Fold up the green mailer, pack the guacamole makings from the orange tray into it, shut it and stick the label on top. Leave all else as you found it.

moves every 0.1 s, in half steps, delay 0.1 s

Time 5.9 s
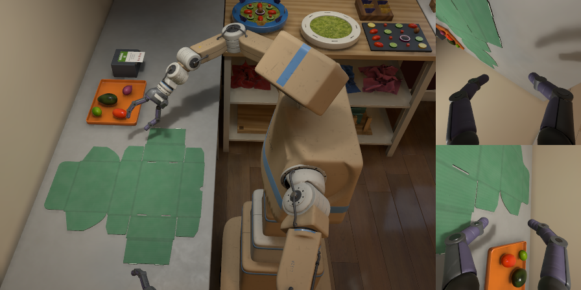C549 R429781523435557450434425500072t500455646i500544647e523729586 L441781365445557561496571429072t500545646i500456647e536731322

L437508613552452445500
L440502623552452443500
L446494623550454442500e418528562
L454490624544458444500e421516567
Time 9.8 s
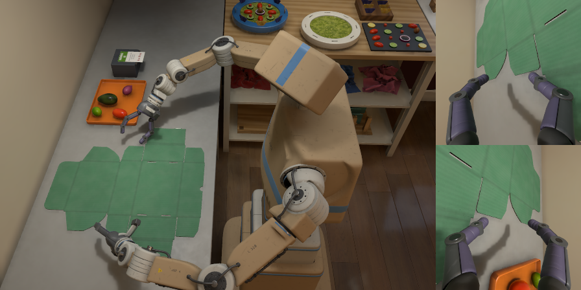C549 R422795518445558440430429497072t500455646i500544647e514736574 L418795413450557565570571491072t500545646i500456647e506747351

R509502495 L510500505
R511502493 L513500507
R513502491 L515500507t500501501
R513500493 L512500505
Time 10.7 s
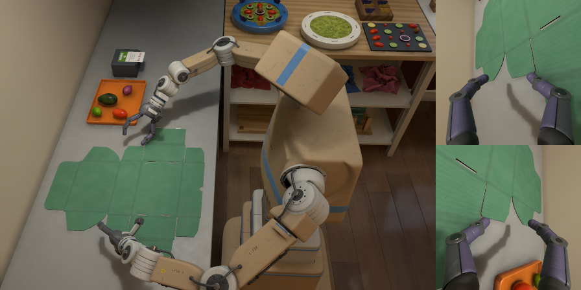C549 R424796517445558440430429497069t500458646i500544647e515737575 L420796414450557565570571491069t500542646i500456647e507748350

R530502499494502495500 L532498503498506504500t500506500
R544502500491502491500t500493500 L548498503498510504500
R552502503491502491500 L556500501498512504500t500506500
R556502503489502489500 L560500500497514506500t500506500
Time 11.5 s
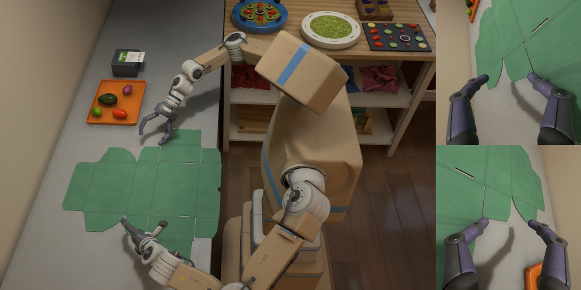C549 R443797517449556434421439509072t500456646i500544647e528739587 L441795415457557570562575477070t500543646i500456647e519750338

R564504502487502487500 L570500503497516506500t500507500
R562504502489502489500 L568500501497516506500t500507500
R560502502489502489500 L566500500495514506500t500508500
R556502501489502491500 L562500502495514506500
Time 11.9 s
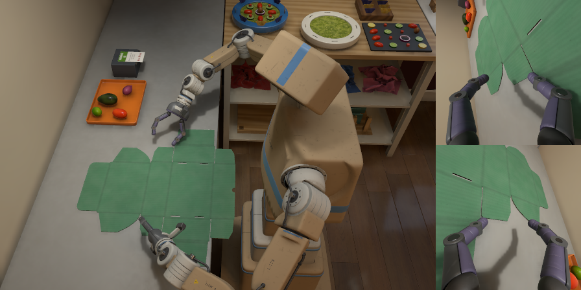C549 R457797518453554430416448516074t500453646i500544647e536739592 L456795415462557572555577468071t500544646i500456647e526748332

R550502501491502491500 L556500501497514506500
R538502500493502493500t500497501 L544502502
R520500498t500498501 L522502500500504502500
Lt500508499
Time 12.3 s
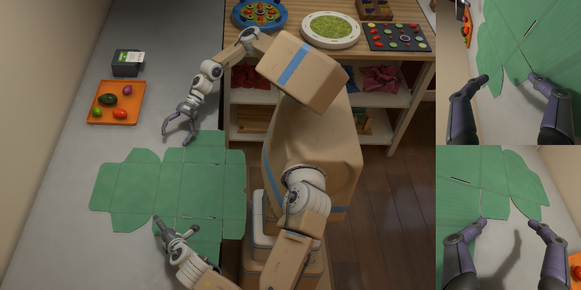C549 R463798518454553429415452519074t500453646i500544647e541739594 L462795415464557574552578465071t500544646i500456647e530747330

Rt500498500 L504502500
Rt500499500
R504486498 L500494496502504500500
R508462497 L491482489504508504500t500507500
R522450480498498498500t500501500 L475476484513520515500
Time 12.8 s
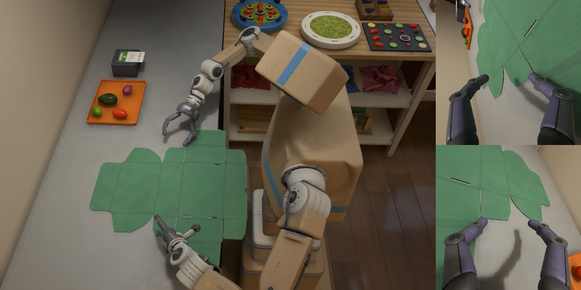C549 R464795517454553428415452519074t500453647i500544647e542737595 L461793415466556575550579464077t500550645i500456647e530746329

R547458448495494491500t500502500 L460480482526540527500t500498501
R562478424489492485500 L453490483533552533500t500494501
R560498417486490481500 L453492485533550533500e412496564
R560510417486490479500 L459490490529542531500t500496500e399476573
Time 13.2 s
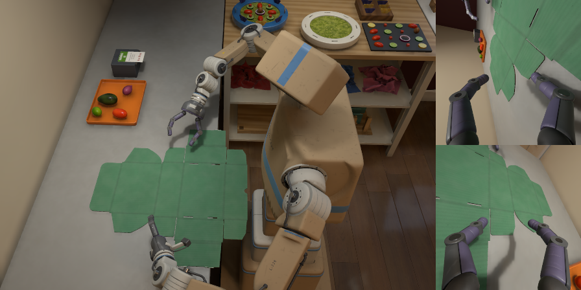C549 R475790504463552423409461517073t500455647i500544647e541738594 L453791412484533593521593471074t500546646i500456647e519747337

R565514412484488476500t500501499 L475490492516526522500e429474553
R571514404482488476500 L492492495505510509500e470486523
R576516399480486474500 L502496496e491496507
R576516399482486474500e464544458
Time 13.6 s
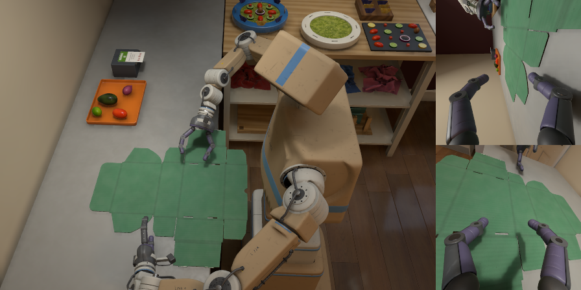C549 R487793487476548416404477514072t500456646i500544647e535746589 L449789411493524597509597476072t500545646i500456647e510744344

R572516400482486474500e464546452
R567518404482488476500e469552447
R552530415488490483500
R531540433493494489500
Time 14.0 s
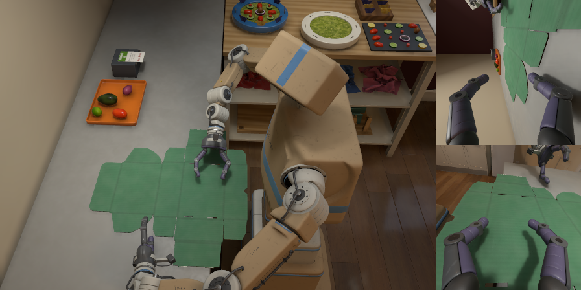C549 R502797465493540409400496506072t500456646i500544647e529756578 L449789411493525597509597476072t500544646i500456647e510744344

R514532463497498494500
R505518486498500500500
R504506500501500510500
R506502503500500520500
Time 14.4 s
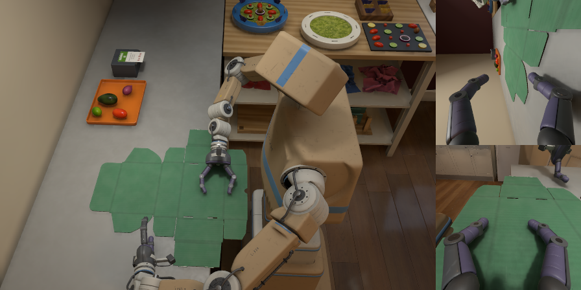C549 R504803458495538408400499505072t500456646i500544647e528761573 L449789411493525597509597476072t500544646i500456647e510744344

R506500503502500524500
R506502503502502524500
R504502502502500524500t500500501
R504504502500500524500
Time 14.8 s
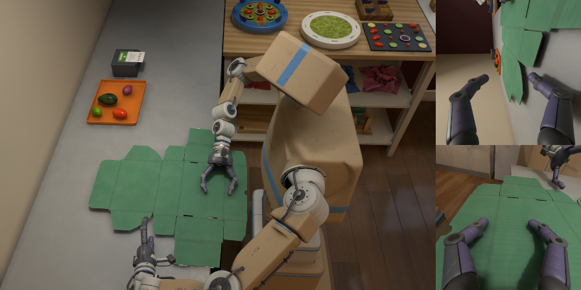C549 R505803458489538408402483505072t500456646i500544647e531763574 L449789411493524597509597476072t500544646i500456647e510744344

R504502502500500522500
R504502502500500520500
R504500500501500512500
hold
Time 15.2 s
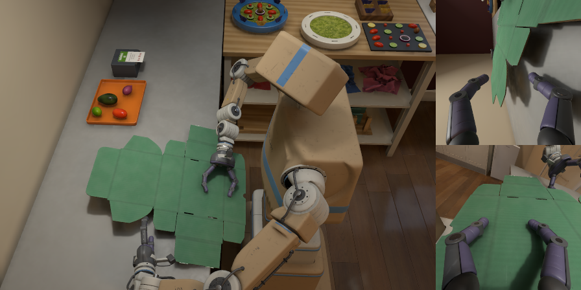C549 R505804458484536408405468504072t500456647i500544647e533764575 L449789411493524597509597476072t500544646i500456647e510744344

Rt500499500
hold
Rt500499499 L503496508500500502500
R502498502500500502500 L507496537499508506500
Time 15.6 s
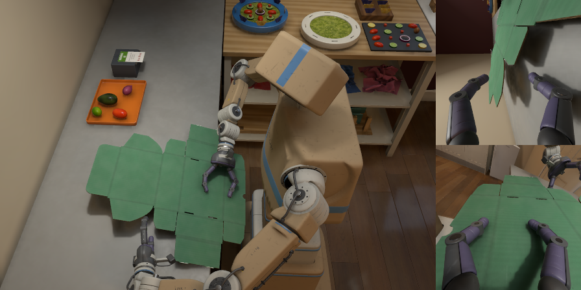C549 R505804458483536408405468504072t500456646i500544647e533764575 L449789411492524597509597476072t500544646i500456647e510744344

L510496567499516510500
R502498502 L510496583501520514500
L512494588500522518500
L514496584500526522500
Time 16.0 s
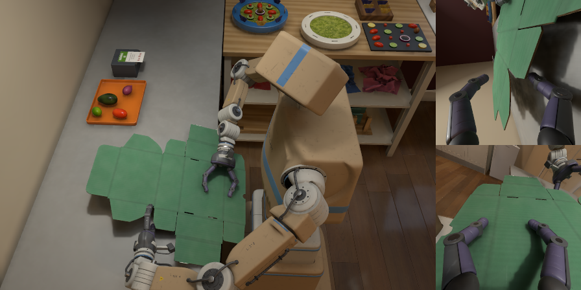C549 R505804458483536408406468505072t500455646i500544647e533764575 L451789426503524597496597476072t500544646i500456647e504745352

R502498500500500500500 L515496578502528522500
R500498500501500492500 L511496549501518514500
R498496500499500486500 L506496521499506506500
R498494500500500482500t500500501 L504498500500500502500
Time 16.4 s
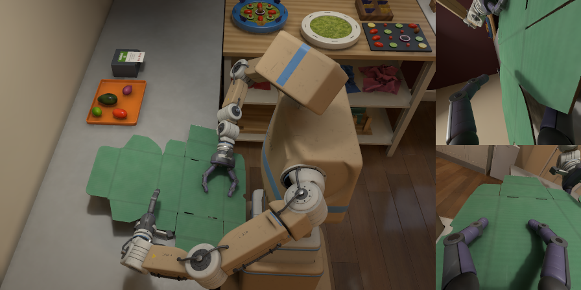C549 R505804458485537408404473505072t500455645i500544647e533764575 L453789437513525596483596478072t500544646i500456647e499743360

R496492500500502482500t500504496i500495493 L504498498
R476472496502508480500t500506493
R453454489506516476500i500496493e455470486
R429460483513526471500t500504493i500497494
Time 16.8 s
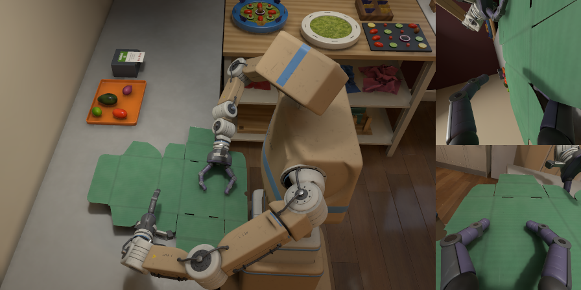C549 R498798457485542410401490512060t500461639i500538639e528761573 L453789437513524596483596478072t500545646i500456647e499743360

R420480480515534467500t500503500i500496500
R445504487510524477500t500508500i500488498
R480520496505510490500t500501498i500500498
R500524500t500501501i500496498
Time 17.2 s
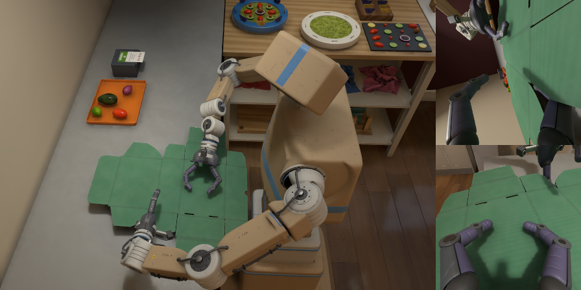C549 R488800455479550416403502526047t500467638i500530637e520758567 L453789437513524596483596478072t500545646i500456647e499743360

R504522500t500495501i500505499
R504524502t500498498i500505500
R504526502i500506500
R504528502
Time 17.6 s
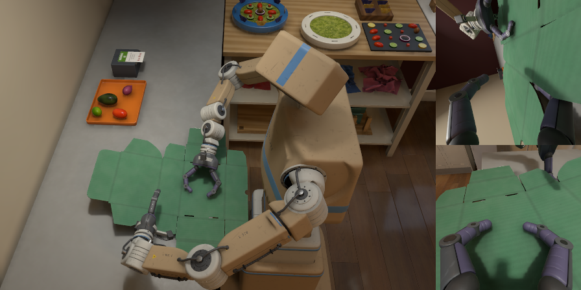C549 R488803454478549416403502526053t500463636i500533635e521761566 L453790437513524596483596478075t500548646i500456647e499743360

R504530504i500506501 Lt500496500
R504524504i500506502 Lt500494500
Rt500500501 Lt500493500
Ri500506503
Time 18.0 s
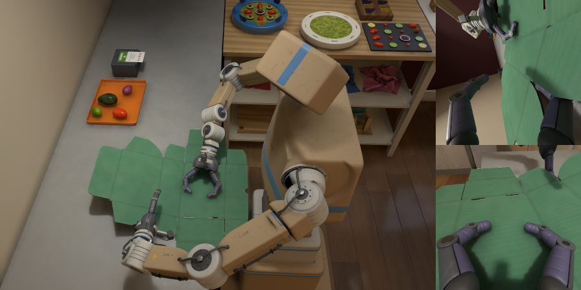C549 R488805454478548415403502526054t500463634i500534634e522762566 L454789437513524596483596478075t500548646i500456647e499743360

Ri500507503 Lt500492500
Rt500501501i500507504 L504492500500502504500
Ri500508504 L524484498502512524500t500492499
L547474496502520546500t500492499
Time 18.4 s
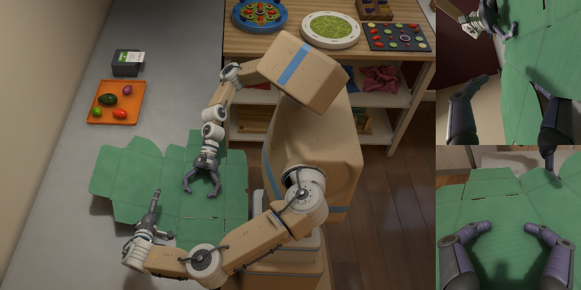C549 R488804454478548415403502526054t500463635i500534634e522762566 L455788437515524596476595480073t500546646i500456647e499743359

Ri500509505 L561472494505524553500t500492499
L569472493507522549500
Rt500501501i500510505 L571478491512518541500t500494500
R504524504 L573486489514516540500
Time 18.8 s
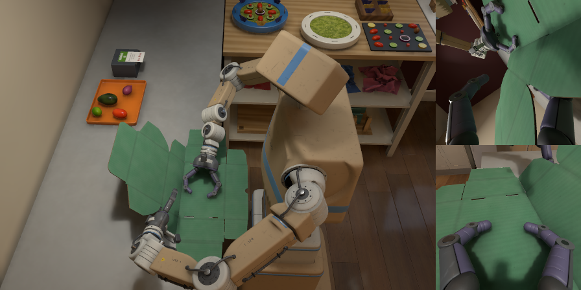C549 R488804454478548415403501526054t500463635i500534635e522762566 L469783435519525595438578492070t500543645i500456647e506740347

Ri500511504 L573500489518512540500
Rt500501500 L569508489520508538500
Ri500512504 L549508493514504523500t500498501
Rt500501499 L516504498504502504500
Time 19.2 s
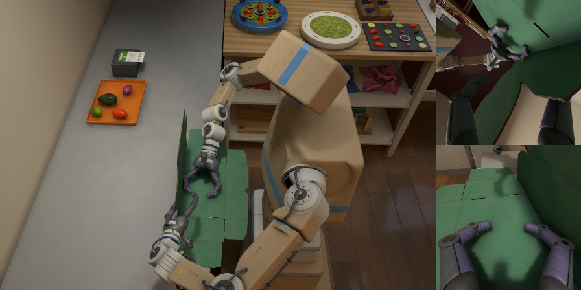C549 R488804454477548415404501526054t500464635i500535635e522762566 L479783434519519596422563503070t500542646i500456647e514742339

Rt500501499i500512505 L474500502488498475500t500498500
L438500502477492450500t500498500
Rt500501499 L425510491476484439500
Ri500513505 L432524475477480442500t500501500
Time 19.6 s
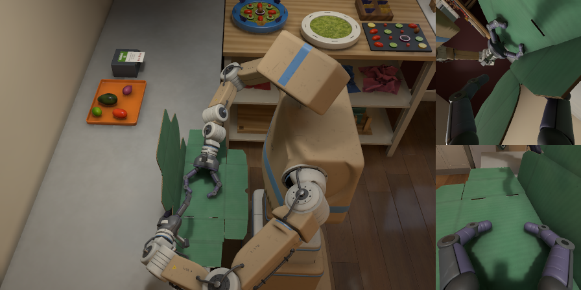C549 R488804454477548415404501526053t500464634i500534635e522762566 L467785432519525595447584488069t500542646i500456647e507740346

L451526449483476448500
Ri500514504 L472516437488474453500
Rt500502499 L502492454489466451500t500501500
Ri500515505 L527466487487460449500e569506426
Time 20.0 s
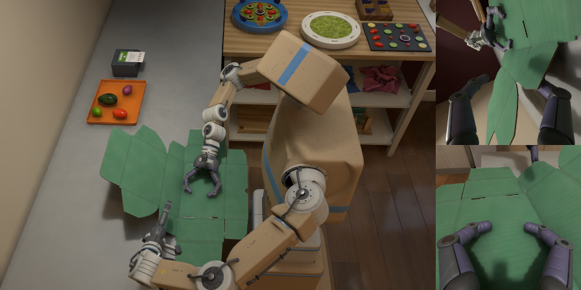C549 R488804454477548415403500526053t500465633i500534635e522762566 L463786423508529595485595472071t500544646i500456647e508741344

Rt500502499 L542456522484466460500e564504438
Ri500516505 L545460553483474470500t500499499
Rt500501499 L533474573482478474500t500499499
Rt500498502i500516505 L518490582482478476500
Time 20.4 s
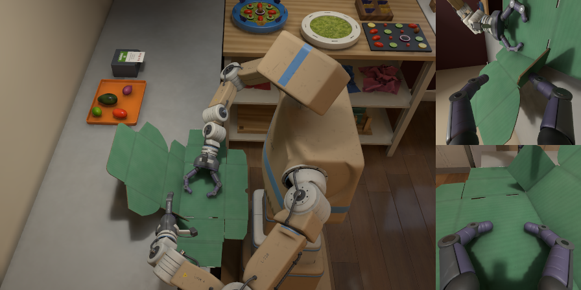C549 R488804454477548415403499526052t500466632i500535635e522762566 L470780433498541591512591460072t500545645i500456647e517742336

Ri500517505 L502506583480484480500
Rt500497503 L490520579479488484500
L479536570477496490500
Rt500497502 L476542560476502496500
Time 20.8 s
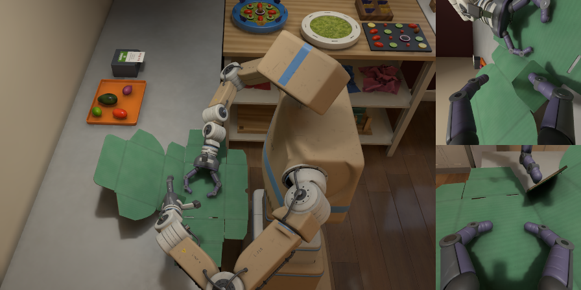C549 R488804455477548415403500526052t500466634i500535636e522762566 L468785447496553585524583449072t500544645i500456647e507744347

Ri500518504 L483528535484502498500t500500501
Rt500496501 L495506508
Ri500519504 L515476473510498503500
Rt500495501 L527454444524498506500
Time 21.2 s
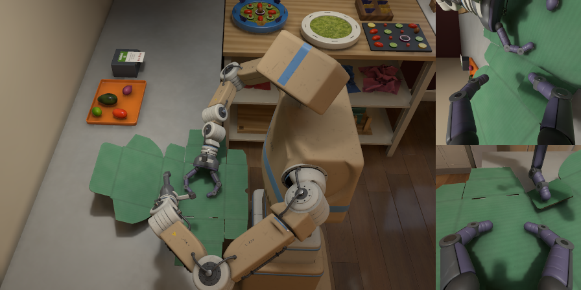C549 R488804455478548415403500526053t500465634i500534636e522762566 L466787450497557582524580445071t500544646i500456647e504744351

Ri500520504 L530454422529502509500
Rt500497501 L528466412527506511500
Rt500497500 L547480408524498498500e586484420
Ri500521504 L573490407522484480500
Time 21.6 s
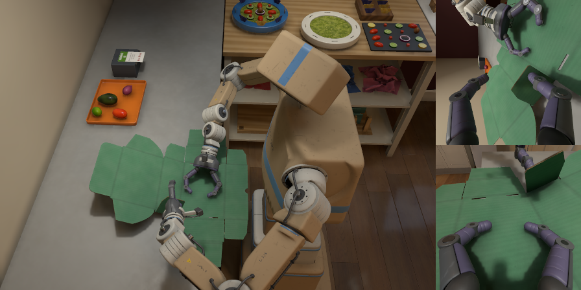C549 R488804455478548415403500526054t500464634i500535636e522762566 L473780433495541591520590461072t500544646i500456647e520742334

L591494406519474470500
Rt500499500i500521503 L597498409519470466500
Ri500521503 L604514422525470470500
Ri500521503 L609532436530470477500
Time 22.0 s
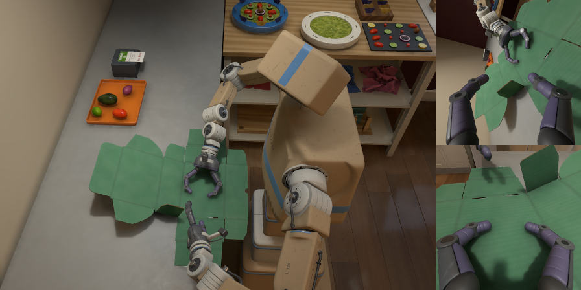C549 R489804454477548415403500526056t500464634i500536636e522762566 L492780415484530594546587480072t500544646i500456647e546732319

Rt500499500 L614546447534470483500
Rt500499500 L609556454535470487500
L581578468533476491500
Rt500500501 L554594481531484493500
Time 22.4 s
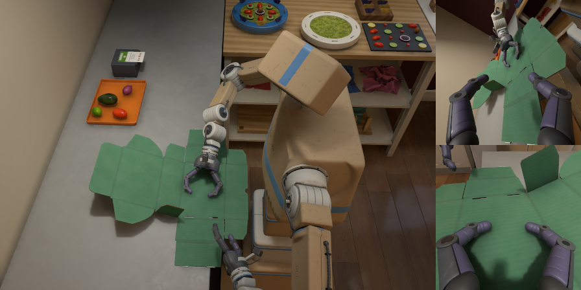C549 R489804454477548415403500526056t500464633i500537635e522762566 L514794405466508594556582514072t500544646i500456647e554732318

Ri500520504 L529570493520492496500
L512532499
hold
L500502502
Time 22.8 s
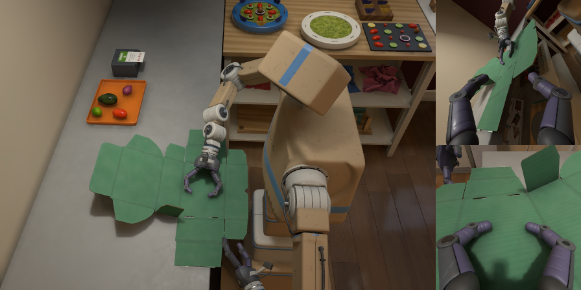C549 R489804454478548415403500526056t500464634i500537636e522762566 L517801404463502593556580520072t500544646i500456647e556744321

hold
Rt500501500
Ri500519504
hold
L496498502
L496500502
L496500502
hold
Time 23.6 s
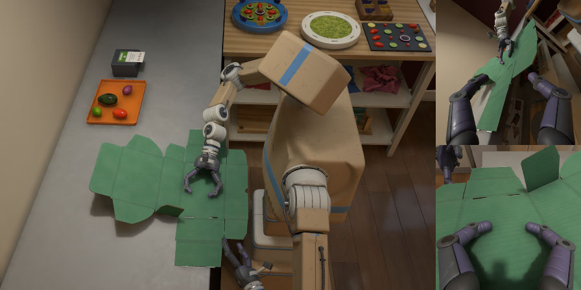C549 R489804454477548415403500526056t500464634i500537636e522762566 L516801404463502593556580520072t500544646i500456647e556744321

hold
Ri500518505
L502498518
Rt500501501 L507498551502500500500
L511498575e491534515
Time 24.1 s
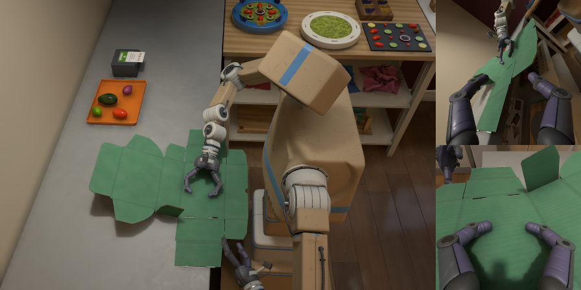C549 R489804454477548415403500526056t500464634i500537636e522762566 L517801407463502593556580520072t500544646i500456647e556746322

L514498582e488536517
Ri500518504 L512498582500500500500
L512498582502500500500
Ri500517504 L508484563500502498500
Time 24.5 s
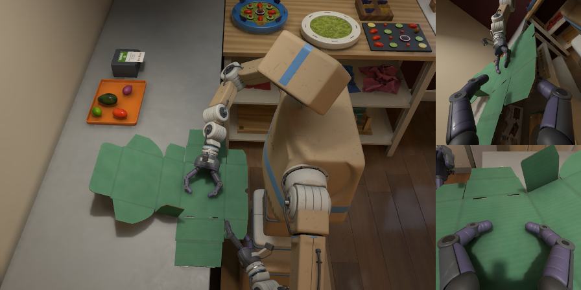C549 R489804455477548415403500526055t500465634i500537636e522762566 L519801424463501593556580522072t500544646i500456647e554755326

L501458534497508494500
L489440511497514490500
L473434505499516488500
L461438506501518490500
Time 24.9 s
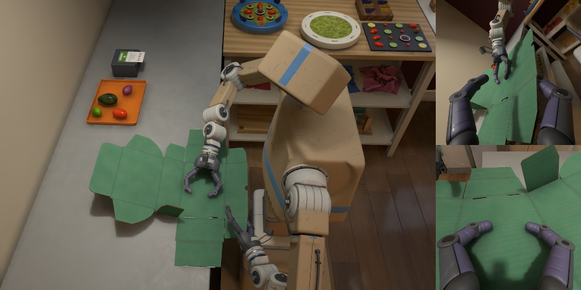C549 R489804455477548415403500526055t500465634i500537636e522762566 L519793430469504595561578517076t500548646i500456647e551749324

L453444508499518492500t500494500
Rt500499500i500516503 L445456507499514492500
L439466506499506494500t500491500
Ri500514503 L449478505498500496500t500490500
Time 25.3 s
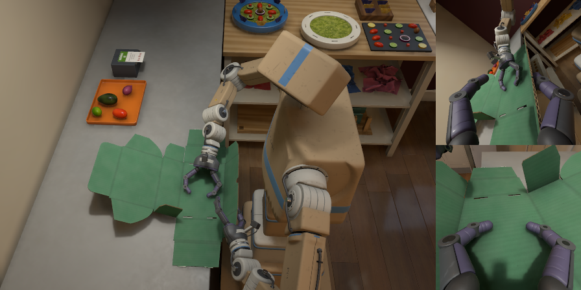C549 R488804454477548415403499526058t500465634i500540637e522762566 L508783432480507598567574508077t500550646i500456647e545744323

Ri500511503 L472488503t500489500
Rt500498501 L503502492496500502500t500489499
Ri500510503 L535516475491504507500
Ri500509503 L544528456483504510500t500493499
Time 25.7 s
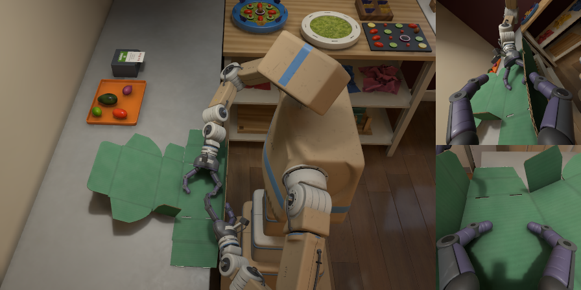C549 R488804454477548415403499526058t500465634i500540637e522762566 L508783430482510598567574505069t500542646i500456647e546742322

Rt500497502i500508503 L536530439479504512500
Ri500507503 L512522437477506512500t500498500
Rt500496502i500506502 L485506450479508512500t500499500
L460490478481508510500t500501501
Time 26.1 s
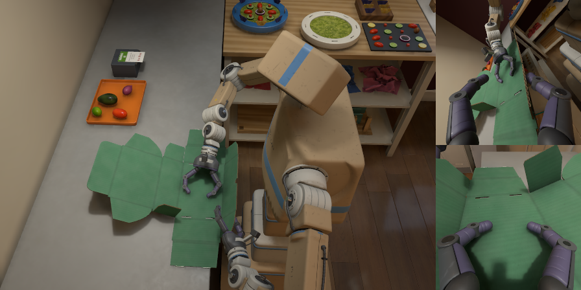C549 R488804454477548415403499526058t500465635i500540637e522762566 L512787419484522596561579493067t500540645i500456647e550732318

Rt500496502i500505502 L446478515485512511500
Rt500496502i500505502 L447474545485516509500t500501501
Ri500504502 L454476564483522506500
Rt500496502 L473484574483526508500t500501500e418540536
